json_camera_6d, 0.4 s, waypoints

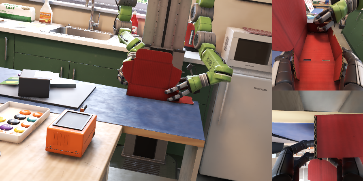R -32 -33 1485, -12 74 -66, 99 15 0, 4, tips 18 -8 129, 18 12 128, -18 5 129, -18 -5 129. L 146 2 1504, -95 29 14, 5 -29 96, 124, tips 18 70 147, 18 -70 148, -18 -69 149, -18 66 150. Base. Camera 452, 14 -95 -29
{"right": {"position": [-0.032, -0.033, 1.485], "rotation": [-0.100, 0.657, 0.747, 0.988, 0.154, -0.004], "gripper": 0.004, "thumb": [0.018, -0.008, 0.129], "index": [0.018, 0.012, 0.128], "middle": [-0.018, 0.005, 0.129], "ring": [-0.018, -0.005, 0.129]}, "left": {"position": [0.146, 0.002, 1.504], "rotation": [-0.321, -0.911, -0.259, 0.048, -0.288, 0.956], "gripper": 0.124, "thumb": [0.018, 0.070, 0.147], "index": [0.018, -0.070, 0.148], "middle": [-0.018, -0.069, 0.149], "ring": [-0.018, 0.066, 0.150]}, "base": [0.000, 0.000, 0.000]}

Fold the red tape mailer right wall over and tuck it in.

{"right": {"position": [-0.033, -0.030, 1.489], "rotation": [-0.097, 0.651, 0.753, 0.988, 0.153, -0.004], "gripper": 0.004, "thumb": [0.018, -0.010, 0.129], "index": [0.018, 0.012, 0.129], "middle": [-0.018, 0.005, 0.129], "ring": [-0.018, -0.006, 0.130]}, "left": {"position": [0.149, 0.003, 1.503], "rotation": [-0.321, -0.911, -0.259, 0.047, -0.288, 0.956], "gripper": 0.120, "thumb": [0.019, 0.070, 0.148], "index": [0.018, -0.066, 0.149], "middle": [-0.018, -0.064, 0.151], "ring": [-0.018, 0.065, 0.150]}, "base": [0.000, 0.000, 0.000]}
